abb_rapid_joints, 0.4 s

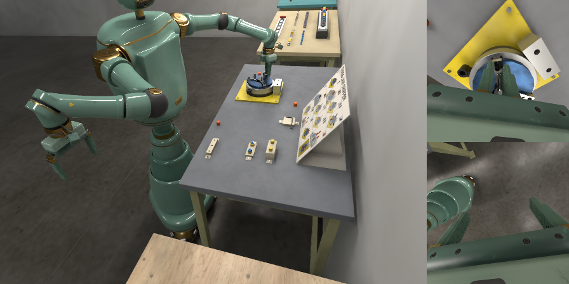R joints 83 17 77 118 38 139 -7, 162 -579 274, 0 0 -100, 0 -100 0, 110. L joints 65 72 -75 78 111 -91 76, 433 531 103, -1 0 -100, 68 -73 0, 15. Torso joints 418. Base. Camera 855 -909 805, -40 67 -63, 89 44 -10
T_ROB_R: MoveAbsJ [83.1,17.2,77.4,117.8,38.5,139.3,-7.0], vmax, fine, tool0;
T_ROB_R: g_MoveTo 110.0;
T_ROB_L: MoveAbsJ [64.5,72.2,-75.0,78.3,111.0,-90.7,75.8], vmax, fine, tool0;
T_ROB_L: g_MoveTo 15.5;
Set_torso [418.3];
Set_base [0.0,0.0,0.0];

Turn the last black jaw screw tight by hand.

T_ROB_L: MoveAbsJ [65.9,72.5,-77.0,78.7,110.9,-89.7,130.7], vmax, fine, tool0;
Set_base [0.0,0.1,0.0];
